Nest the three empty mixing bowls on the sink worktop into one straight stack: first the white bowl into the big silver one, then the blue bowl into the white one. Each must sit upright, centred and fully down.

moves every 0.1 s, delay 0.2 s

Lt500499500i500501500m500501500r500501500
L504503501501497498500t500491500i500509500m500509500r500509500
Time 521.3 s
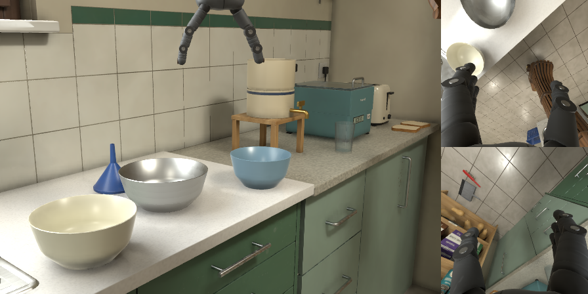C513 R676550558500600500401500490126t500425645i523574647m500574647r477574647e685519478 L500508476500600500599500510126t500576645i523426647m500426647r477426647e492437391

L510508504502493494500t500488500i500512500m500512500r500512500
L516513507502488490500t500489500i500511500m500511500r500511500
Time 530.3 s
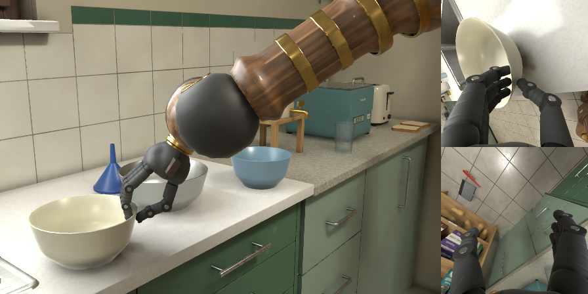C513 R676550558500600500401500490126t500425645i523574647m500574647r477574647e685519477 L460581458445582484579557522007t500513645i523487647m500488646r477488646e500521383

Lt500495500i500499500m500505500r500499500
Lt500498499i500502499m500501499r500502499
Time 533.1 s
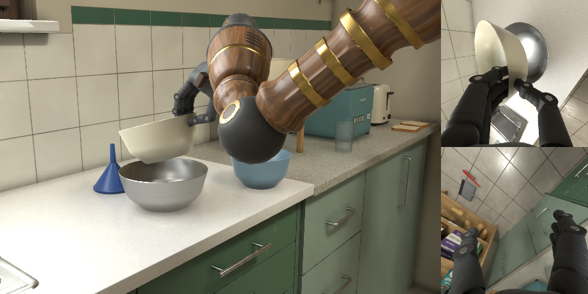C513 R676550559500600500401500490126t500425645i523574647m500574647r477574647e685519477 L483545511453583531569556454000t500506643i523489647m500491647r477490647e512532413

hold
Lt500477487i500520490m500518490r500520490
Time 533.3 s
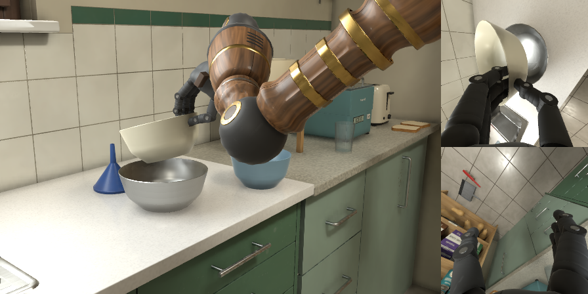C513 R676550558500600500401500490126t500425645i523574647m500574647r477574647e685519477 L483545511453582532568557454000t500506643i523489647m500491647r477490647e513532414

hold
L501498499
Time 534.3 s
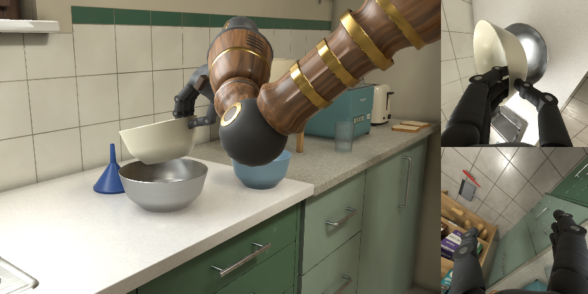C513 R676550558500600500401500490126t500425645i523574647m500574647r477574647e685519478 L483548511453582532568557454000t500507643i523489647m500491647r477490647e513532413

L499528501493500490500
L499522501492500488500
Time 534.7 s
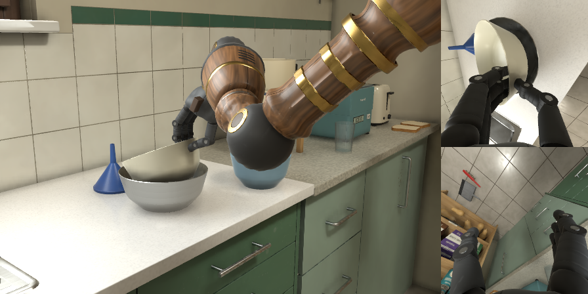C513 R676550558500600500401500490126t500425645i523574647m500574647r477574647e685519478 L482561511464590524575543449000t500507643i523489647m500491647r477490647e516534415

L501508500496500494500
L501507499497500495500
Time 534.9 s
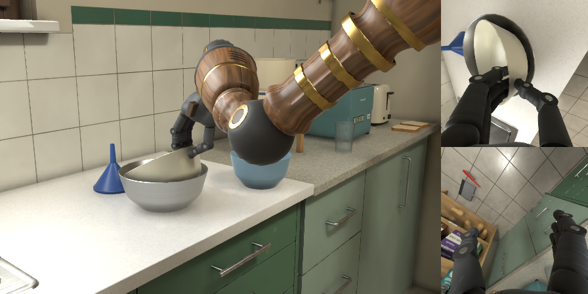C513 R676550558500600500401500490126t500425645i523574647m500574647r477574647e685519477 L482565511471594519578535447000t500507643i523489647m500492647r477490647e516533418

L500507499497500495500
L499508500497500495500
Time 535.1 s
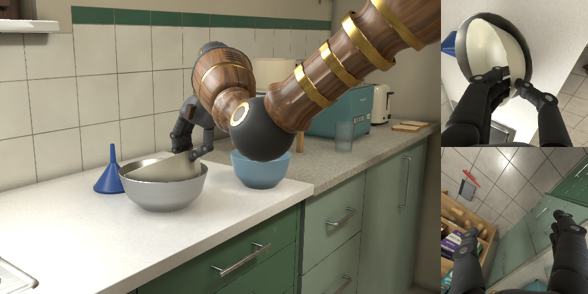C513 R676550558500600500401500490126t500425645i523574647m500574647r477574647e685519477 L483567511476596516579529446000t500507644i523490647m500492646r477491647e516533420

L499510500497500495500
L499510500497500495500
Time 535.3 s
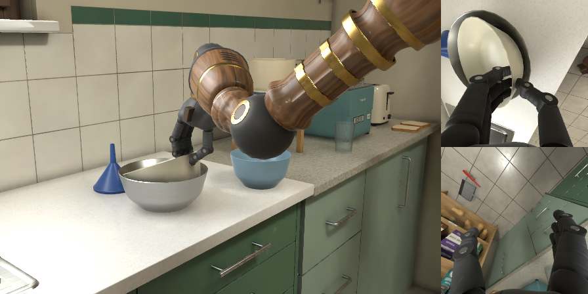C513 R676550558500600500401500490126t500425645i523574647m500574647r477574647e685519477 L483568511480597514580525446000t500508644i523491647m500493646r477491646e517532422

L499510500497500496500t500476486i500516492m500515493r500517492
L499510500497500496500
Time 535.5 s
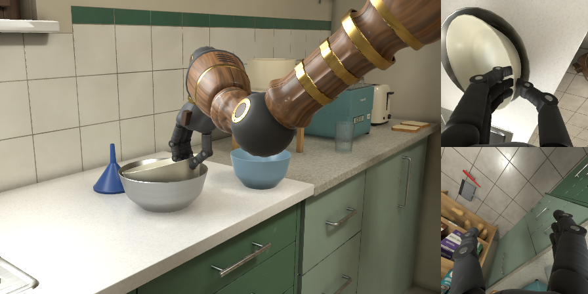C513 R676550558500600500401500490126t500425645i523574647m500574647r477574647e685519477 L483571511484598511581520445000t500508644i523492646m500493645r477492646e517532424

L499506500
hold
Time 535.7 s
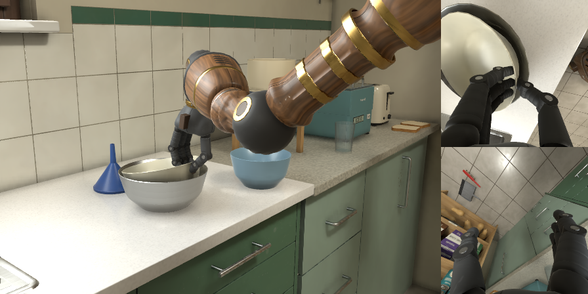C513 R676550558500600500401500490126t500425645i523574647m500574647r477574647e685519477 L482573511487599509582516445000t500508645i523492646m500494645r477492646e518531425

L500500500t500474485r500516492
hold
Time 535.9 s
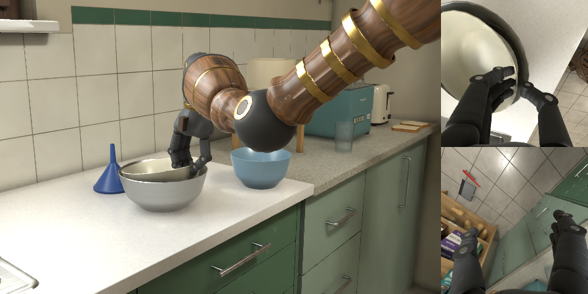C513 R676550558500600500401500490126t500425645i523574647m500574647r477574647e685519477 L482574511488599508582514444000t500509645i523492646m500494645r477493646e518531427

L500500500500500499500t500480489i500511495m500511495r500512494
L500499500t500493497i500504498m500504498r500504498
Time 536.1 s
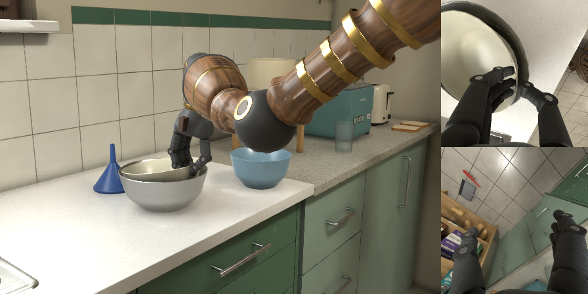C513 R676550558500600500401500490126t500425645i523574647m500574647r477574647e685519477 L482574511488599508582515444000t500509645i523492646m500494645r477493646e518531426

L500497500t500501500i500499500m500499500r500499500
L500494499t500502500i500498500m500498500r500498500
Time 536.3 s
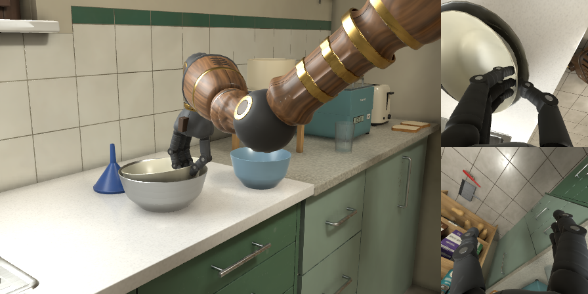C513 R676550558500600500401500490126t500425645i523574647m500574647r477574647e685519478 L482575511489599508582514444000t500509645i523492646m500494646r477493646e518531427

L500491499t500503500i500497500m500497500r500497500
L501484500t500503499i500496500m500496500r500496500
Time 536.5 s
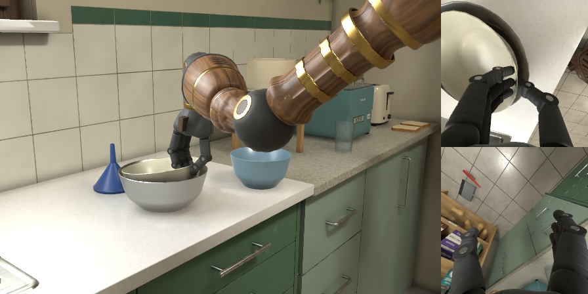C513 R676550558500600500401500490126t500425645i523574647m500574647r477574647e685519478 L482574511489599508582514444000t500511645i523491646m500493646r477491646e518530427

L504477501500500501500t500513499i500488500m500487500r500488500
L513472506501503503500t500521499i500482501m500481501r500482501
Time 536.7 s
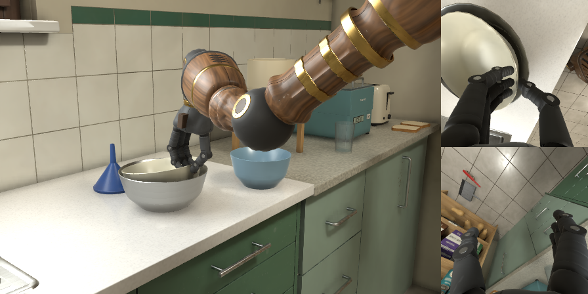C513 R676550558500600500401500490126t500425645i523574647m500574647r477574647e685519478 L482572511489599508582514444004t500513646i523490646m500492646r477490646e517530427

L523473512503506504500t500517500i500485501
L534482517505509506500t500510500
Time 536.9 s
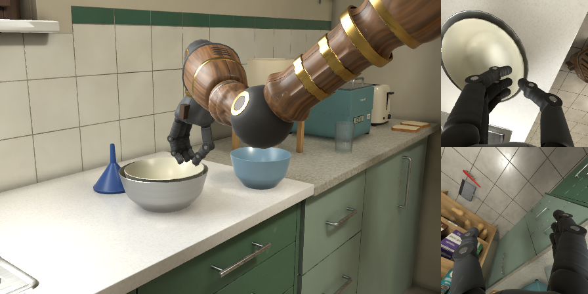C513 R676550558500600500401500490126t500425645i523574647m500574647r477574647e685519478 L484566511487599509581515444014t500518645i523484646m500486646r477484646e517529427

L542493520506511507500t500503500m500495500r500496500
L544500521507512508500
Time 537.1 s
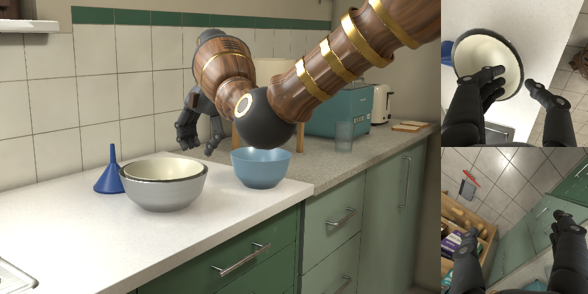C513 R676550558500600500401500490126t500425645i523574647m500574647r477574647e685519478 L490560515484598513577520440037t500529645i523474647m500475647r477474647e518530428

L543502521507512508500
L542503521508512508500
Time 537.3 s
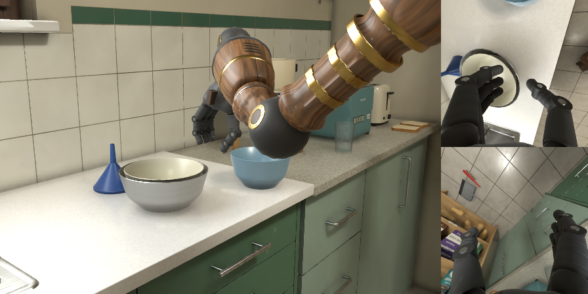C513 R676550558500600500401500490126t500425645i523574647m500574647r477574647e685519478 L499560520480596519570528434041t500531645i523472647m500472647r477472647e524534430

L542503521509513507500
L543504520509513507500
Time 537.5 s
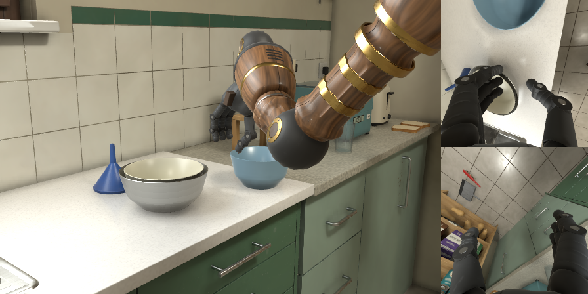C513 R676550558500600500401500490126t500425645i523574647m500574647r477574647e685519478 L509560525476593527562536430042t500531645i523472647m500472647r477472647e532539431

L543504520509512506500
L541503520508510505500
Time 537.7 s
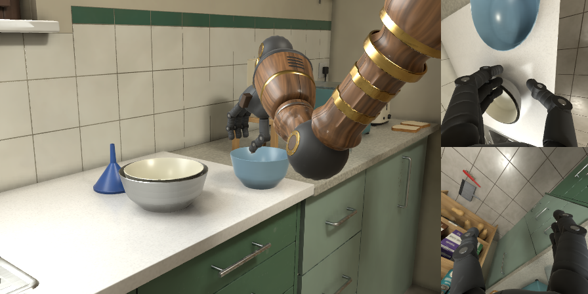C513 R676550558500600500401500490126t500425645i523574647m500574647r477574647e685519478 L518561529475590536553544427042t500531645i523472647m500471647r477472647e540543431

L537503519507508504500
L528502514505506503500
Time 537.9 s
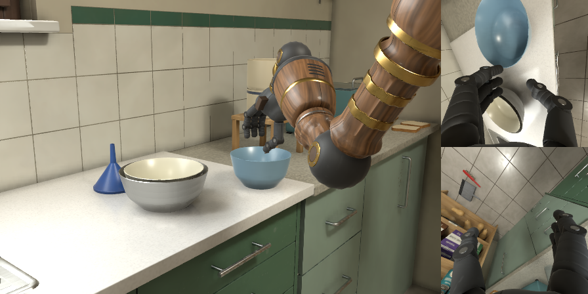C513 R676550558500600500401500490126t500425645i523574647m500574647r477574647e685519478 L528562534474586544544551426042t500531645i523472647m500471647r477472647e549547431

L519501509503504501500
L510500505502502500500
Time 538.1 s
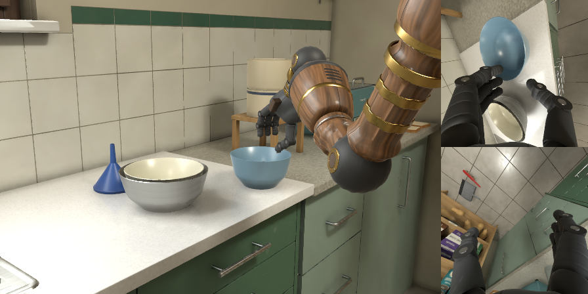C513 R676550558500600500401500490126t500425645i523574647m500574647r477574647e685519478 L536562538474583549538555426042t500531645i523472647m500471647r477472647e557549432

hold
hold
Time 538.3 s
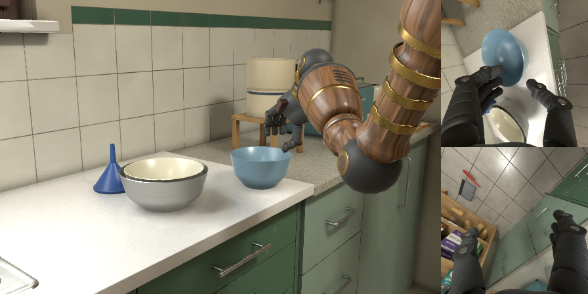C513 R676550558500600500401500490126t500425645i523574647m500574647r477574647e685519478 L539563540475582551536557426042t500531645i523472647m500471647r477472647e561549432

hold
L499507501t500496500i500505500m500504500r500504500
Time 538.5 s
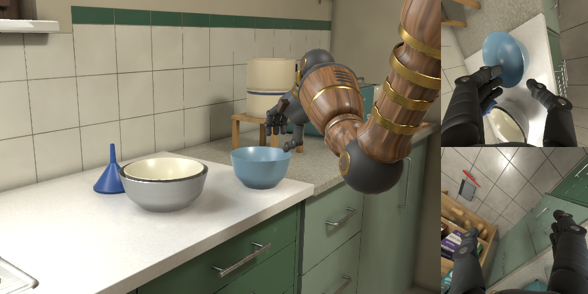C513 R676550558500600500401500490126t500425645i523574647m500574647r477574647e685519477 L540563540475582552536557426042t500531645i523472647m500471647r477472647e562550432

L497515504t500495500m500505500r500505500
L496522505t500495500i500505500m500505500r500505500
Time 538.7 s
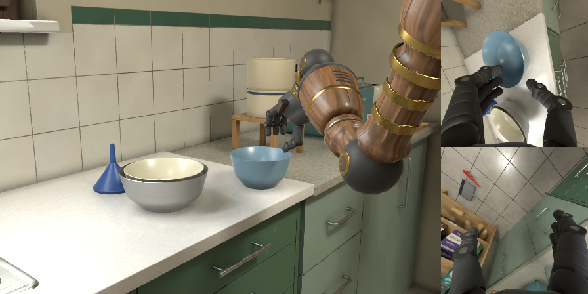C513 R676550558500600500401500490126t500425645i523574647m500574647r477574647e685519477 L539563540475582552536557426042t500531645i523472647m500471647r477472647e562550432

L496525506t500495500i500505500m500505500r500505500
L497524506t500495500i500505500m500505500r500505500
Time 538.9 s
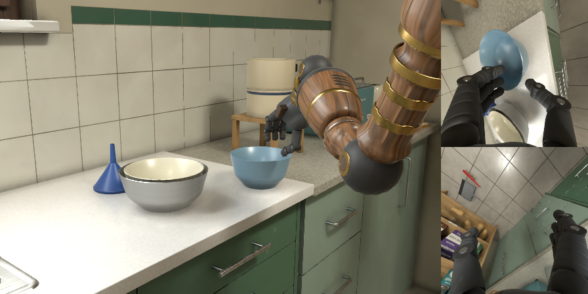C513 R676550558500600500401500490126t500425645i523574647m500574647r477574647e685519477 L539567542475582552536557426035t500528645i523476647m500475647r477475647e562550432

L498520505t500495500i500505500m500505500r500505500
L499515503t500495500i500505500m500505500r500505500
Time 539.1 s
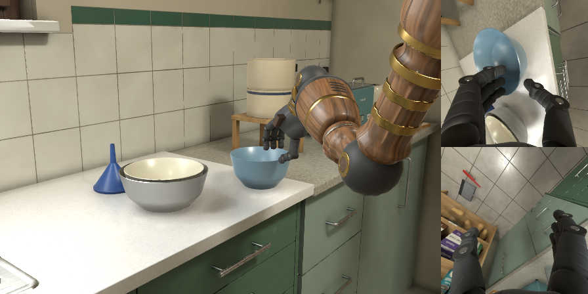C513 R676550558500600500401500490126t500425645i523574647m500574647r477574647e685519478 L538573543475582551536557426030t500525645i523478647m500477647r477477647e562550431

L499511502t500495500i500505500m500505500r500505500
L499506501t500495500i500505500m500505500r500505500
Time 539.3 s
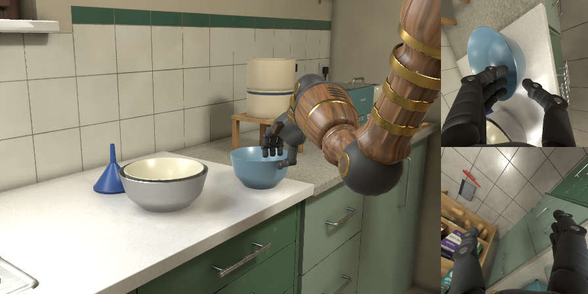C513 R676550558500600500401500490126t500425645i523574647m500574647r477574647e685519478 L537577544475582551536557426025t500522645i523481647m500480647r477480647e562550431

L499502500t500495500i500506500m500505500r500505500
L500501499t500495500i500506500m500505500r500505500
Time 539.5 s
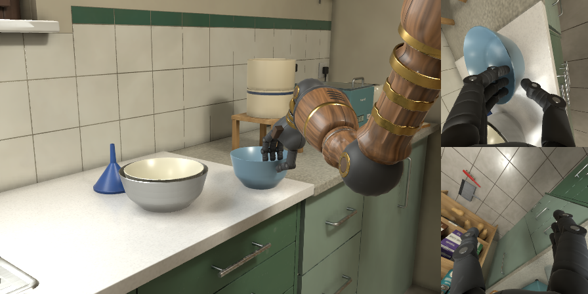C513 R676550558500600500401500490126t500425645i523574647m500574647r477574647e685519478 L537580545475582552536557426019t500520645i523484647m500483647r477483647e562550431

L500501499t500495500i500506500m500505500r500505500
Lt500495500i500506500m500505500r500505500
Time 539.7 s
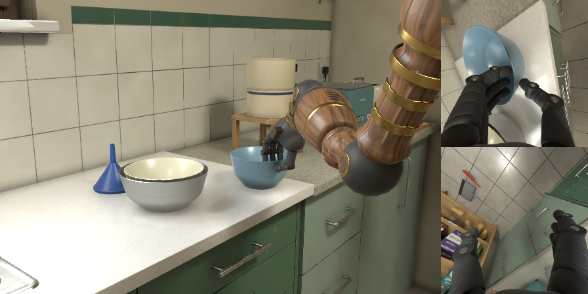C513 R676550558500600500401500490126t500425645i523574647m500574647r477574647e685519478 L537580545475582552536557426014t500517645i523487647m500486647r477486647e562550431

L500500500t500495500i500501500m500505500r500506500
Lt500495500i500500499m500505500r500506500
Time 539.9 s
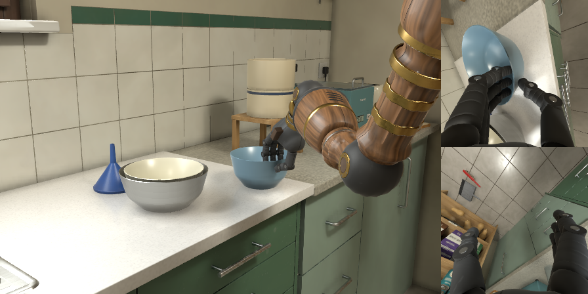C513 R676550558500600500401500490126t500425645i523574647m500574647r477574647e685519478 L537580544475582552536557426008t500514645i523489647m500488647r477489647e562550431

Lt500500499m500505500r500501500
Lt500493497i500507498m500503499r500505498
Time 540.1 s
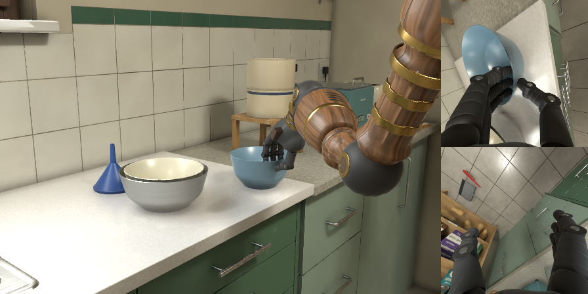C513 R676550558500600500401500490126t500425645i523574647m500574647r477574647e685519478 L537580545475582552536557426004t500512645i523490648m500491647r477491647e562550431

Lt500482491i500514495m500508496r500511494
L501498500t500472483i500519492m500513492r500517491
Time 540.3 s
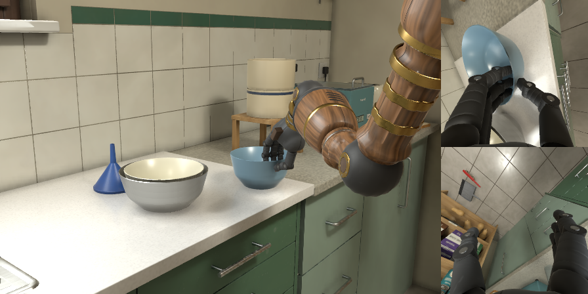C513 R676550558500600500401500490126t500425645i523574647m500574647r477574647e685519478 L537580544475582552536557426002t500512645i523489647m500493647r477491648e562550431

L501490499t500472482m500513492r500517491
L499480499t500472483i500518492m500513493
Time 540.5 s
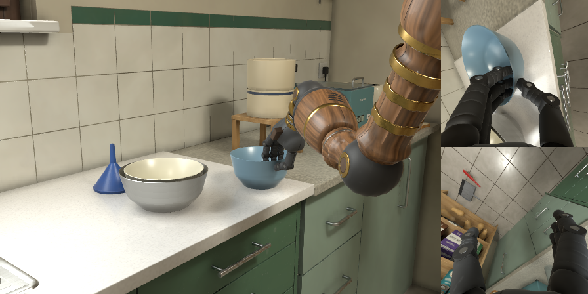C513 R676550558500600500401500490126t500425645i523574647m500574647r477574647e685519478 L537580545475582551536557426000t500511644i523491647m500494646r477492647e562550431

L497471498t500473484r500517492
L494464496i500520490m500514493
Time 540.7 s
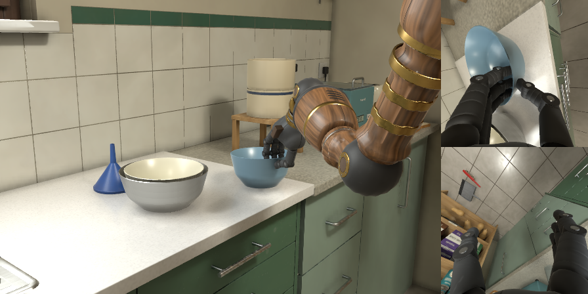C513 R676550558500600500401500490126t500425645i523574647m500574647r477574647e685519478 L537578544475582551536557426000t500509643i523491647m500494646r477492647e562550431

L487459492t500476486m500516492r500519491
L479458487
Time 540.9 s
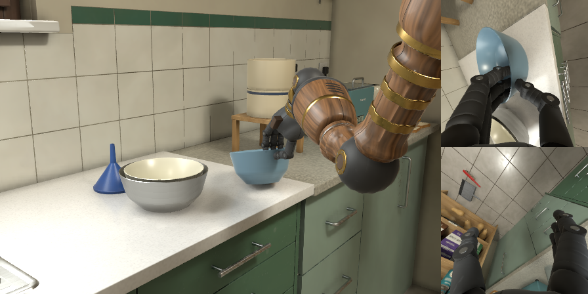C513 R676550558500600500401500490126t500425645i523574647m500574647r477574647e685519478 L536571544475582551536557426000t500508642i523490648m500493646r477491647e561549432

L472463482
L466470478
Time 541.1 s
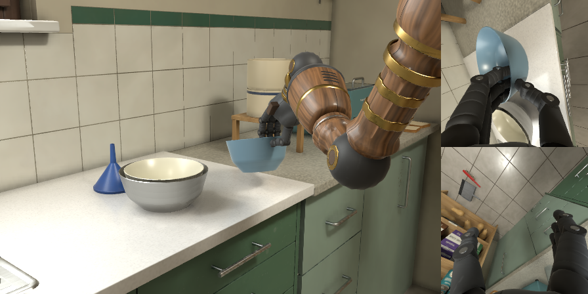C513 R676550558500600500401500490126t500425645i523574647m500574647r477574647e685519478 L533562542475582551536557426000t500508642i523490648m500493646r477491647e557548433

L462478476
L459483475
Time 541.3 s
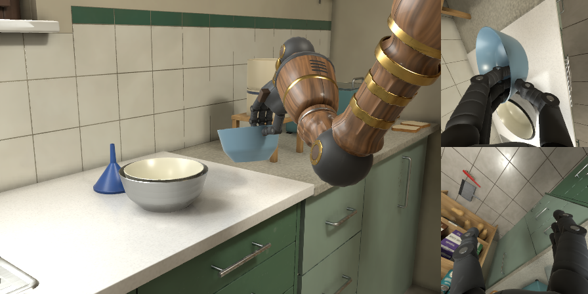C513 R676550558500600500401500490126t500425645i523574647m500574647r477574647e685519478 L526555538475582551536557426000t500508642i523490648m500493646r477491647e550546433

L459486474
L459488474t500477487i500521489m500517491r500520489
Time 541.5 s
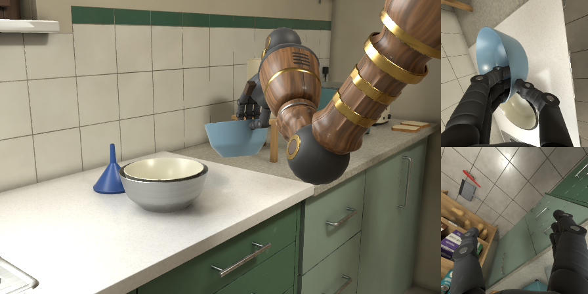C513 R676550558500600500401500490126t500425645i523574647m500574647r477574647e685519478 L517551533475582551536557426000t500508642i523490648m500493646r477491647e540544429

L459491474
L458492474
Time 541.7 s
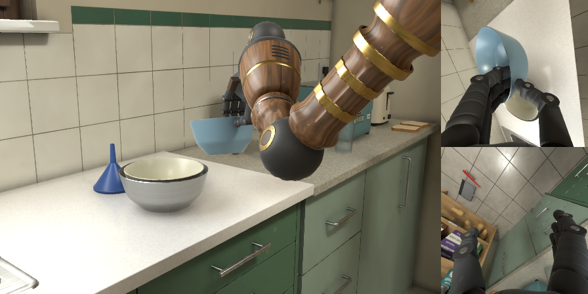C513 R676550558500600500401500490126t500425645i523574647m500574647r477574647e685519478 L508548527475582551536557426000t500508642i523490648m500493646r477491647e528541423

L458494473
L458495473
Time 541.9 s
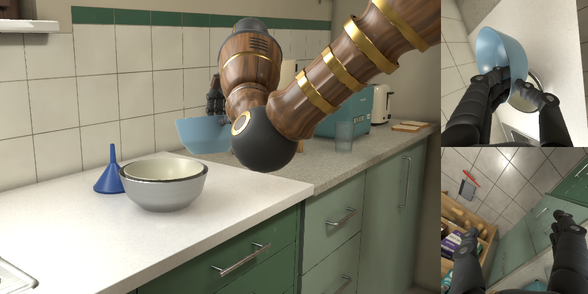C513 R676550558500600500401500490126t500425645i523574647m500574647r477574647e685519478 L498547521475582551536557426000t500508643i523490648m500493646r477491647e517535415

L461497475
L465499478
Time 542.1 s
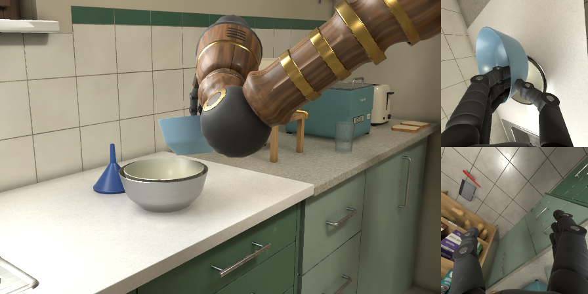C513 R676550558500600500401500490126t500425645i523574647m500574647r477574647e685519478 L489546516475582551536557426000t500508643i523490648m500493646r477491647e506527407

L473499483
L482498488t500478488
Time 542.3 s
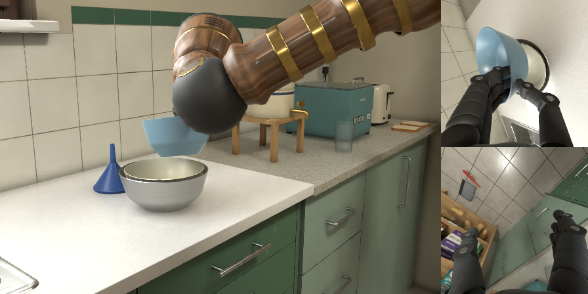C513 R676550558500600500401500490126t500425645i523574647m500574647r477574647e685519478 L480545510475582551536557426000t500508643i523490648m500493646r477491647e498517398

L491499494
L498499498
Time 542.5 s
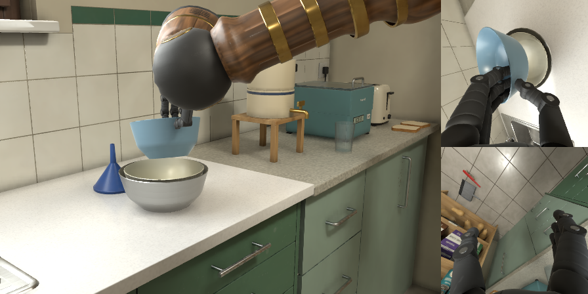C513 R676550558500600500401500490126t500425645i523574647m500574647r477574647e685519478 L474546507475582551536557426000t500508643i523490648m500493646r477491647e493509393

hold
L501498500501500501500
